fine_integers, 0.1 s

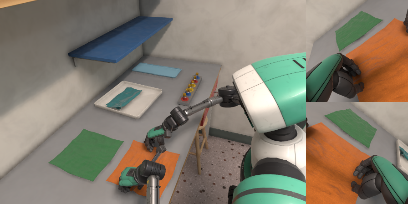R 515 -109 16, -2 11 -99, 100 5 -1, 14, tips 16 36 122, 21 64 124, 4 65 124, -13 65 122, -28 67 109. L 516 90 16, 1 -11 -99, -100 7 -2, 22, tips 15 -28 124, 21 -63 126, 4 -67 125, -13 -61 122, -28 -63 109. Base. Camera 213 526 760, 35 -75 -56, -92 -40 -5
51472,-10892,1566,-20991,-22126,-1037,1437,1573,3553,12178,2098,6445,12405,446,6535,12412,-1255,6509,12178,-2786,6741,10937,51595,8982,1602,20921,-22460,1318,2214,1509,-2800,12399,2089,-6337,12551,374,-6691,12543,-1297,-6141,12193,-2759,-6315,10929,0,0,0

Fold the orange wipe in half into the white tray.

51418,-10934,1524,-21064,-22214,-1095,275,1473,2653,12378,2098,6845,12505,446,6735,12512,-1254,6366,12172,-2771,6642,10933,51429,8915,1362,20820,-22547,1309,2095,1509,-3000,12399,2089,-6237,12551,387,-6501,12458,-1297,-6241,12193,-2759,-6515,10929,7,-3,1
